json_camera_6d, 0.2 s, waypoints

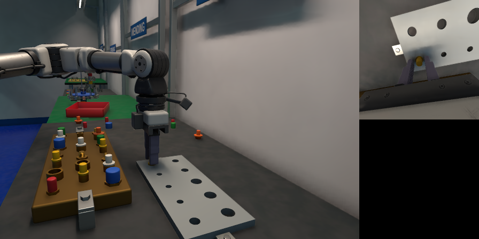R -69 92 580, -2 98 22, 40 21 -89, 26. Base. Camera 256, 3 -97 -23
{"arm": {"position": [-0.069, 0.092, 0.580], "rotation": [0.915, -0.071, 0.398, 0.404, 0.209, -0.891], "gripper": 0.026}, "base": [0.000, 0.000, 0.000]}

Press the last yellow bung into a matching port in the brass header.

{"arm": {"position": [-0.069, 0.092, 0.580], "rotation": [0.914, -0.071, 0.399, 0.405, 0.214, -0.889], "gripper": 0.000}, "base": [0.000, 0.000, 0.000]}
